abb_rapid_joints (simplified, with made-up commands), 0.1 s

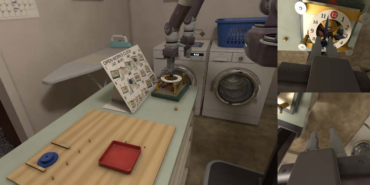R joints 13 39 22 94 0 25 -50, 454 -281 182, 0 1 -100, 59 -81 0, 29. L joints -29 56 17 70 0 37 23, 491 -50 157, 1 -1 -100, -10 -100 1, 15. Torso joints 847. Base. Camera 207 851 478, 44 -78 -44, -89 -46 -6
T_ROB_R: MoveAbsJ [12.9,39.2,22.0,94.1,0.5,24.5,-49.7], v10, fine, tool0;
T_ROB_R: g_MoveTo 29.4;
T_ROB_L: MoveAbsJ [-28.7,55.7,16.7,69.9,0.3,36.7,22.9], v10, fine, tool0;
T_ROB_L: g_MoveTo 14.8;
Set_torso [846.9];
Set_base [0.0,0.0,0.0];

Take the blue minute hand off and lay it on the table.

T_ROB_R: MoveAbsJ [12.9,39.3,22.0,94.0,0.4,24.6,-49.7], v20, fine, tool0;
T_ROB_L: MoveAbsJ [-23.4,50.8,20.0,76.0,0.5,32.4,11.9], v300, fine, tool0;
T_ROB_L: g_MoveTo 0.0;
Set_base [-0.1,0.1,0.0];
